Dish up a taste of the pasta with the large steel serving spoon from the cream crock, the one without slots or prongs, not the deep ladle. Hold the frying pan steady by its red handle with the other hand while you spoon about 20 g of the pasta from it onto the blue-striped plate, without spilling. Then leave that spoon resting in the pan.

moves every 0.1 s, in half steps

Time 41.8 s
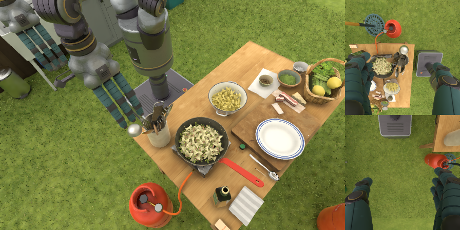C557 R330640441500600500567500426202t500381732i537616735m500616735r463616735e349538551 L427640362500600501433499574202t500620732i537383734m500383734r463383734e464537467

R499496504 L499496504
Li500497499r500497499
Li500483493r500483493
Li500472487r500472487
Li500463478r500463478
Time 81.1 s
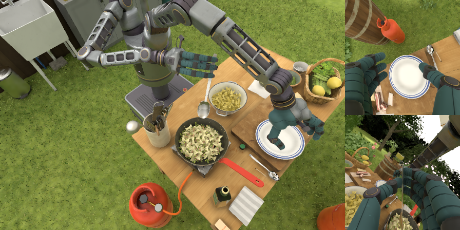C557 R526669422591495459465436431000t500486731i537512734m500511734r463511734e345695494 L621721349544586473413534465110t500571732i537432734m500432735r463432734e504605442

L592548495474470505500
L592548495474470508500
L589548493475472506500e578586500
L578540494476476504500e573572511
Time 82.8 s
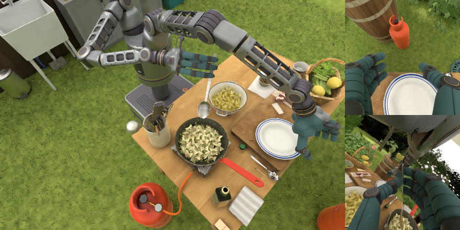C557 R526669422591495459465436431000t500486731i537512734m500511734r463511734e345695495 L649736346547582467427515433110t500571732i537432734m500432735r463432734e525628442

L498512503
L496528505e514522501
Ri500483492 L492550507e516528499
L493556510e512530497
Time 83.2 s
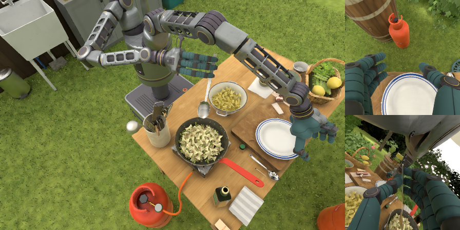C557 R526669422591495459465436431000t500486731i537512734m500511734r463511734e345695495 L648742346547582467427515433110t500571732i537432734m500432735r463432734e527629442

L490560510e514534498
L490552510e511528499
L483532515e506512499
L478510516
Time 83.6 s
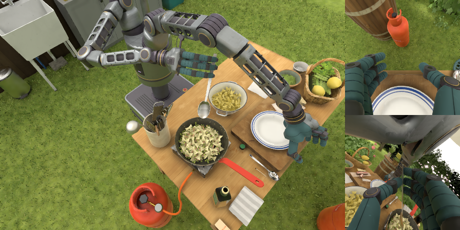C557 R527669422591495459465436431000t500486731i537511734m500511734r463511734e345695495 L646753348547582467427515433110t500571732i537432734m500432735r463432734e528631442

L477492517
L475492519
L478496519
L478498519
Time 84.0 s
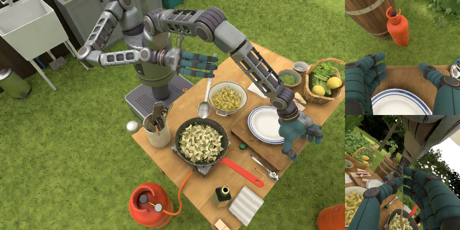C557 R526669422591495459465436431000t500486731i537511734m500511734r463511734e345695495 L641753351547582466427515433110t500571732i537432734m500432735r463432734e525625443

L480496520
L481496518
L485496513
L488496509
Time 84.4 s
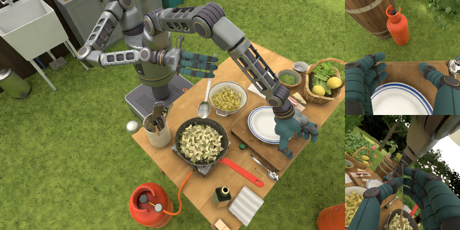C557 R526669422591495459465436431000t500486731i537511734m500511734r463511734e345695495 L637753354547581466427515433110t500571732i537432734m500432735r463432734e523621444

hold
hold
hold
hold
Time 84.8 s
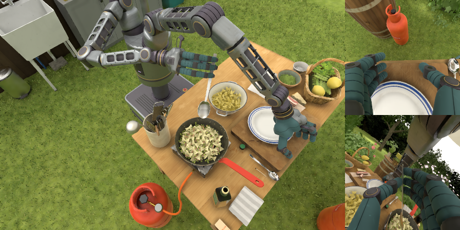C557 R526669422591495459465436431000t500486731i537511734m500511734r463511734e345695495 L636753355547582467427515433110t500571732i537432734m500432735r463432734e523620444

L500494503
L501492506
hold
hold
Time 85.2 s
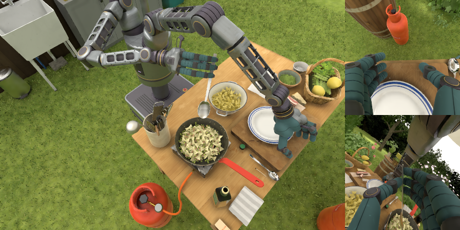C557 R526669422591495459465436431000t500486731i537511734m500511734r463511734e345695495 L636753355547582467427515433110t500571732i537432734m500432735r463432734e523620444

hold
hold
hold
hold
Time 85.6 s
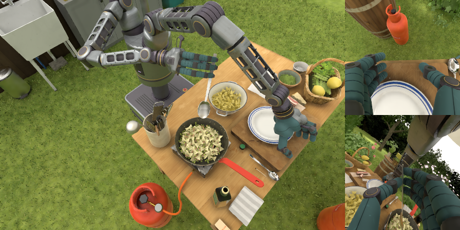C557 R526669422591495459465436431000t500486731i537511734m500511734r463511734e345695495 L636753355547582467427515433110t500571732i537432734m500432735r463432734e523620444

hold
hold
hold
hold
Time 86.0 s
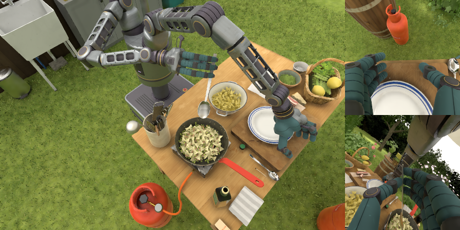C557 R526669422591495459465436431000t500486731i537511734m500511734r463511734e345695495 L636753355547582467427515433110t500571732i537432734m500432735r463432734e523620444

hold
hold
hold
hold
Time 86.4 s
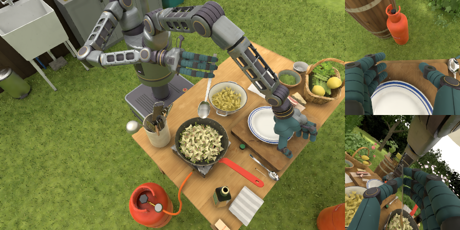C557 R526669422591495459465436431000t500486731i537511734m500511734r463511734e345695495 L636753355547582467427515433110t500571732i537432734m500432735r463432734e523620444

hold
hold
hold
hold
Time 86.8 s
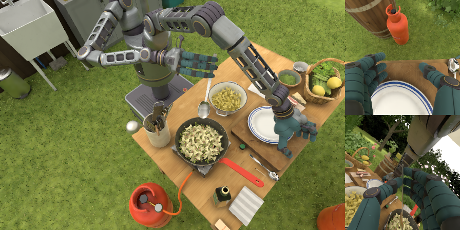C557 R526669422591495459465436431000t500486731i537511734m500511734r463511734e345695495 L636753355547582467427515433110t500571732i537432734m500432735r463432734e523620444

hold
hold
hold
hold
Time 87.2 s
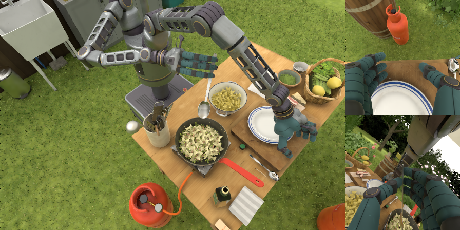C557 R526669422591495459465436431000t500486731i537511734m500511734r463511734e345695495 L636753355547582467427515433110t500571732i537432734m500432735r463432734e523620444

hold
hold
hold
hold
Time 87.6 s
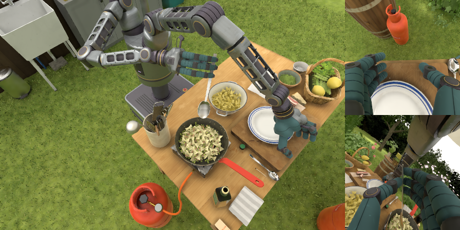C557 R526669422591495459465436431000t500486731i537511734m500511734r463511734e345695495 L636753355547582467427515433110t500571732i537432734m500432735r463432734e523620444

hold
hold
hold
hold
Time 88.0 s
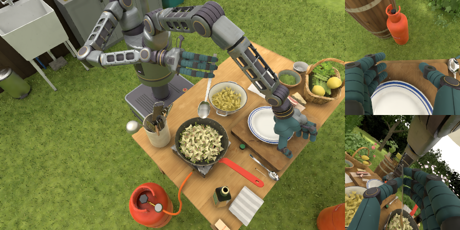C557 R526669422591495459465436431000t500486731i537511734m500511734r463511734e345695495 L636753355547582467427515433110t500571732i537432734m500432735r463432734e523620444

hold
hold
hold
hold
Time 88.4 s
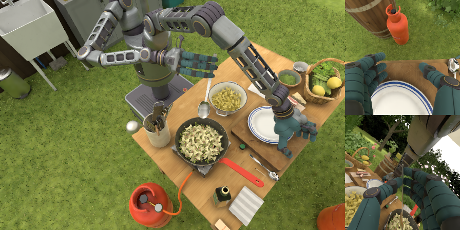C557 R526669422591495459465436431000t500486731i537511734m500511734r463511734e345695495 L636753355547582467427515433110t500571732i537432734m500432735r463432734e523620444

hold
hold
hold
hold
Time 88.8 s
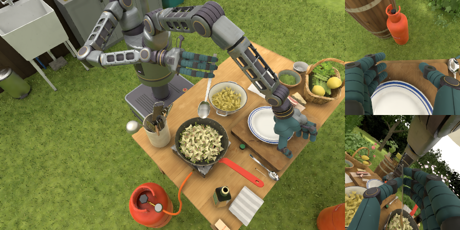C557 R526669422591495459465436431000t500486731i537511734m500511734r463511734e345695495 L636753355547582467427515433110t500571732i537432734m500432735r463432734e523620444

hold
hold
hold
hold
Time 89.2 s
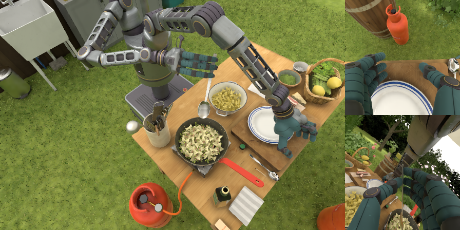C557 R526669422591495459465436431000t500486731i537511734m500511734r463511734e345695495 L636753355547582467427515433110t500571732i537432734m500432735r463432734e523620444

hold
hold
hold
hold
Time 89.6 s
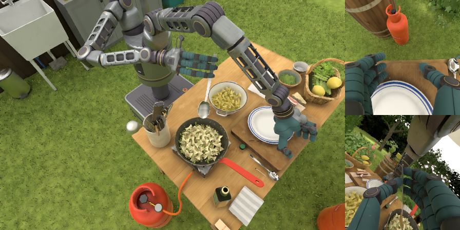C557 R526669422591495459465436431000t500486731i537511734m500511734r463511734e345695495 L636753355547582467427515433110t500571732i537432734m500432735r463432734e523620444

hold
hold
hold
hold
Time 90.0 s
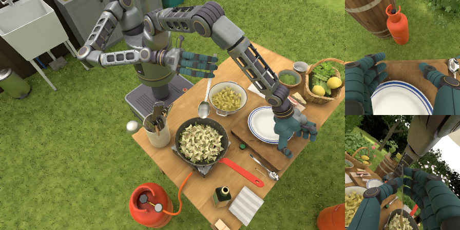C557 R526669422591495459465436431000t500486731i537511734m500511734r463511734e345695495 L636753355547582467427515433110t500571732i537432734m500432735r463432734e523620444

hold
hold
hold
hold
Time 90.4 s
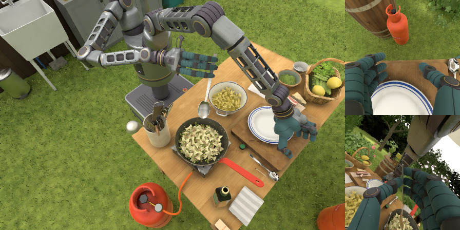C557 R526669422591495459465436431000t500486731i537511734m500511734r463511734e345695495 L636753355547582467427515433110t500571732i537432734m500432735r463432734e523620444

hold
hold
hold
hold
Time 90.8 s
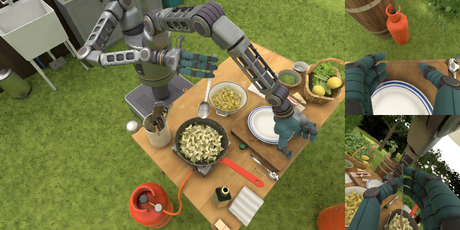C557 R526669422591495459465436431000t500486731i537511734m500511734r463511734e345695495 L636753355547582467427515433110t500571732i537432734m500432735r463432734e523620444

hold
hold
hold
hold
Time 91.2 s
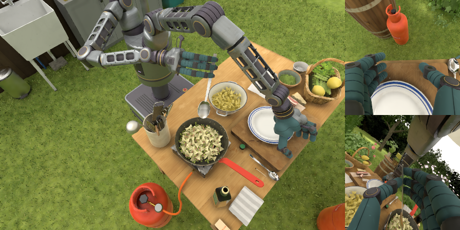C557 R526669422591495459465436431000t500486731i537511734m500511734r463511734e345695495 L636753355547582467427515433110t500571732i537432734m500432735r463432734e523620444

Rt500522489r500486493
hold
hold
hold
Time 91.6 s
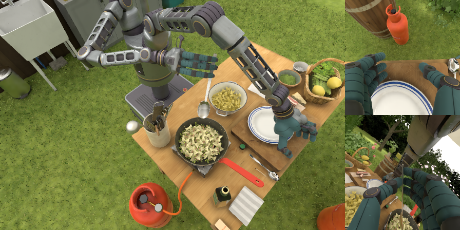C557 R526669422591495459465436431000t500486731i537512734m500511734r463511734e345695495 L636753355547582467427515433110t500571732i537432734m500432735r463432734e523620444

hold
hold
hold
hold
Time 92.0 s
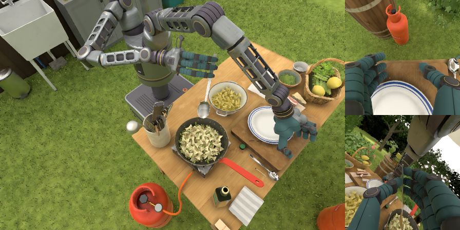C557 R526669422591495459465436431000t500486731i537512734m500511734r463511734e345695495 L636753355547582467427515433110t500571732i537432734m500432735r463432734e523620444

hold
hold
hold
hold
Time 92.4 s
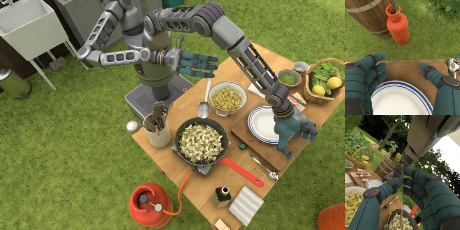C557 R526669422591495459465436431000t500486731i537512734m500511734r463511734e345695495 L636753355547582467427515433110t500571732i537432734m500432735r463432734e523620444

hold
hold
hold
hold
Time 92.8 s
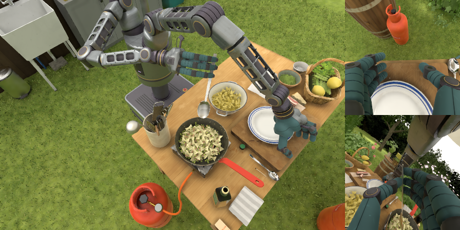C557 R526669422591495459465436431000t500486731i537512734m500511734r463511734e345695495 L636753355547582467427515433110t500571732i537432734m500432735r463432734e523620444

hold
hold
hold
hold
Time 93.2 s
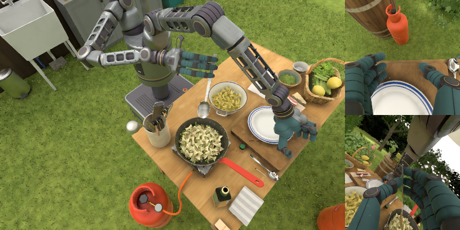C557 R526669422591495459465436431000t500486731i537512734m500511734r463511734e345695495 L636753355547582467427515433110t500571732i537432734m500432735r463432734e523620444

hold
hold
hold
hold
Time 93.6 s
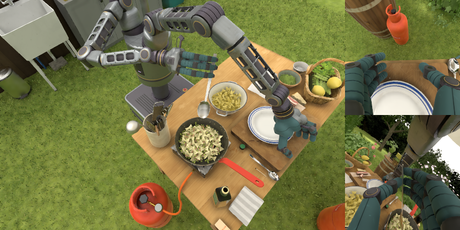C557 R526669422591495459465436431000t500486731i537512734m500511734r463511734e345695495 L636753355547582467427515433110t500571732i537432734m500432735r463432734e523620444

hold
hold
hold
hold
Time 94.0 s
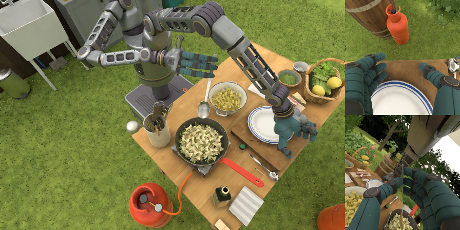C557 R526669422591495459465436431000t500486731i537512734m500511734r463511734e345695495 L636753355547582467427515433110t500571732i537432734m500432735r463432734e523620444

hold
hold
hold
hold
